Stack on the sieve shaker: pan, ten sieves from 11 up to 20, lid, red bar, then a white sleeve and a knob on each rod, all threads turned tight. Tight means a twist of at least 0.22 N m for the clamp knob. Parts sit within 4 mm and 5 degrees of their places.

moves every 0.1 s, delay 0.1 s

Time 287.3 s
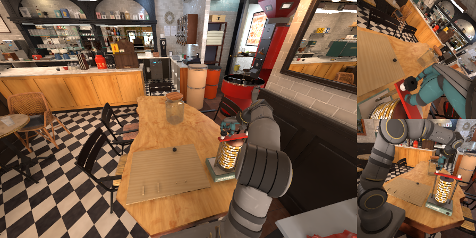C534 R564608380500600500443500582023t513515605i513565605m505537562e542559293

R485500499
R483499490
R482499490
R490499486t504502500
R503500482t505504500
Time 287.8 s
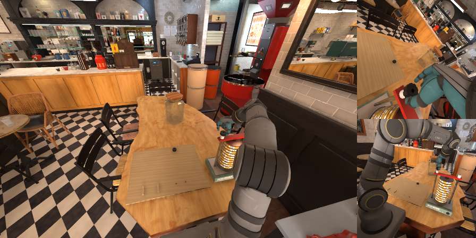C534 R557608380500600500443500582027t510511605i513564605m505537562e540557289

R513500489t504505500
R516500502t500501500
R517500510
R518501511
R510500515
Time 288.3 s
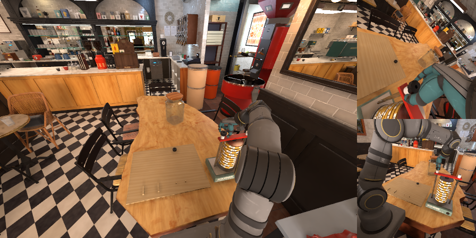C534 R561608377500600500443500582023t513515605i513566606m505537562e541557289

R497500519
R487500512
R484500499
R483500490
R482499489
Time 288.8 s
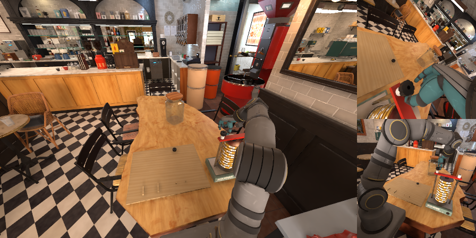C534 R560608381500600500443500582025t510513604i513564605m505537562e541558291

R491500486t504503500
R503500482t504505500
R513500490t503505500
R516499502t500501500
R517500510
